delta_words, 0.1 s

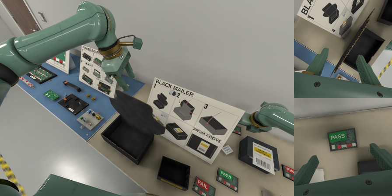R 507 550 323, 15 94 32, 90 0 -43, 110. L -71 278 360, 27 96 9, -23 15 -96, 60. Base. Camera 633, 0 72 70, 100 0 0

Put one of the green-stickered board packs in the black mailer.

R right 1 down 19 away 3 cw 4 L right 0 B500500500
